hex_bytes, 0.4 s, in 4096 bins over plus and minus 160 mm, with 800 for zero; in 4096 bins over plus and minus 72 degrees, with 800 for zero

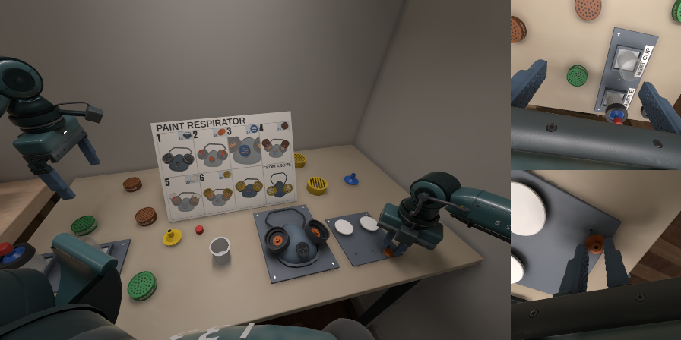R 355 480 276, 1 100 -1, 80 -2 -60, 20. L -398 289 345, 0 100 1, 17 1 -98, 110. Base. Head 23 38. Camera 1349, 0 62 78, 100 0 0

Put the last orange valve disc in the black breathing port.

8027FD84C800800800D29800800800800800800000800800800800800
